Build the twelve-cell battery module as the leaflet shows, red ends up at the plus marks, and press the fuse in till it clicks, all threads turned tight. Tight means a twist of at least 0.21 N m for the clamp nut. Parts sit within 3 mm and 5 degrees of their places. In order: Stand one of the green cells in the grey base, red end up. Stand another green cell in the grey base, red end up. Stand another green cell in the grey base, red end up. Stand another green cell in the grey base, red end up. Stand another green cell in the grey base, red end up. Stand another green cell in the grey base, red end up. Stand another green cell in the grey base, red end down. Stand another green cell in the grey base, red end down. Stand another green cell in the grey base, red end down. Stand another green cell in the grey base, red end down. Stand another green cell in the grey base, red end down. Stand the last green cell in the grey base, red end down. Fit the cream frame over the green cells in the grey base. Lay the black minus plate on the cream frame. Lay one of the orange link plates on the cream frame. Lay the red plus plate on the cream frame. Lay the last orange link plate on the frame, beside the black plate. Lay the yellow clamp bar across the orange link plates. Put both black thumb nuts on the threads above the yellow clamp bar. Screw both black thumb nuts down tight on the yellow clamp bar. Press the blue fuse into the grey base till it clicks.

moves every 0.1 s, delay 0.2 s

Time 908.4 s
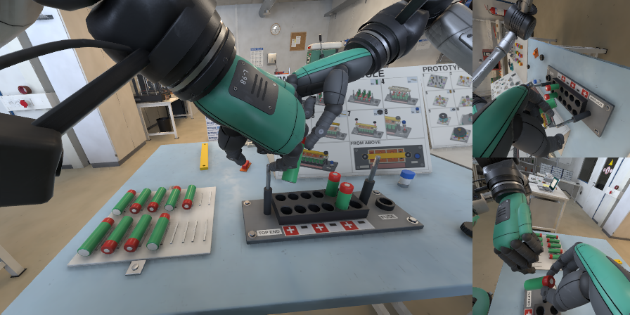C527 R522522306475591468407486534006t515532624i515562625m507545563r490543556l478542551e595535263 L505527299498576565403483517019t515477624i515430626m507456574r490459566l479461559e405514272 E509504

R507503506510511490500 L467521528493492499500t500496499i501505499
R507504507511511489500 L467522528493493498500t499500500i499500500
R507504507511510489500 L466522528493493498500t500497499i500503499
R507503507510510489500 L466521528493493498500t500500501i500499501
R507503507510510490500 L468520527493493498500t500497500i500503500
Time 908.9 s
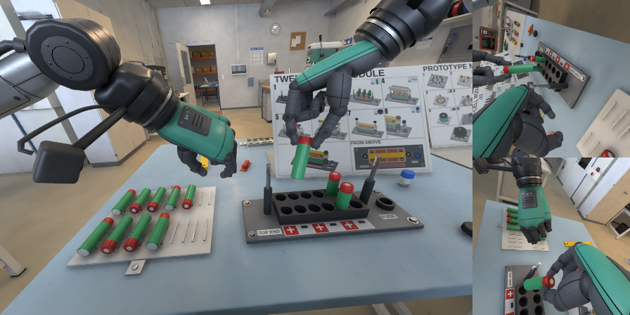C527 R527524311490599491413496550006t515532624i515562625m507545563r490543556l478542551e599530259 L487539314493584553401488505012t515473624i516434625m507456574r490459566l479461559e393524265 E509504

R507504507511510490500 L471519524494494499500t501491498i501510498m500500497r500500497l500500498e492507492
R507504507510510490500 L480518517496496500500t500501500i500499500m499500500r500501500l500500501e494505494
R506503506509509490500 L489516509498497500500r500500501l500500501e496504496
R504503505508507492500e502494497 L496510503i499493501
R503502504506505495500e502495497 Lm500500501
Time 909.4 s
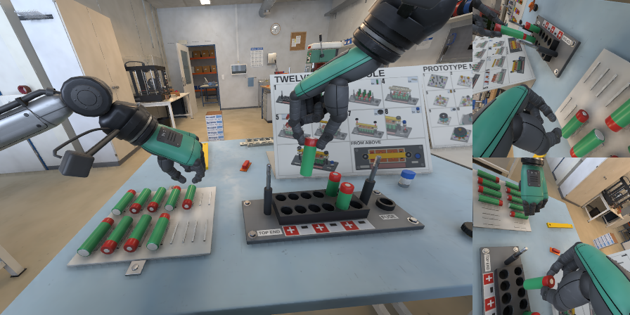C527 R532526316510599510424501565006t515532624i515562625m507545563r490543556l478542551e602527256 L471551327490590542400491496004t516467623i516440624m507456572r490460565l479461558e388530260 E509504

R502500501503502497500
hold
R500500500500500500500 L500500500
hold
R500501500 L500500500
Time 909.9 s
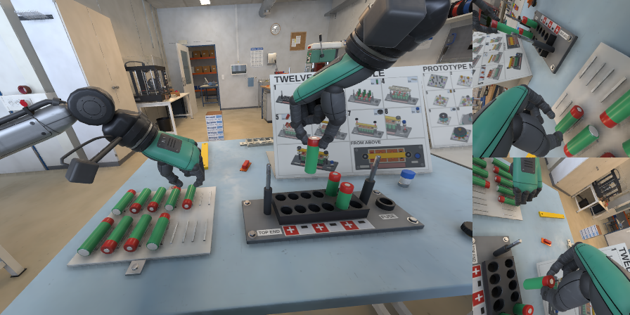C527 R534527318519596518429501571006t515532624i515562625m507545563r490543556l478542551e602525256 L470553328490591541401491494013t515473624i515434625m506456574r490460566l479461560e387531260 E509504

R500509499501500501500 L500504500
R501518499 L500510500
R501525500500501501500 L500512500
R500527500 L500510500
R500523500 L500509499
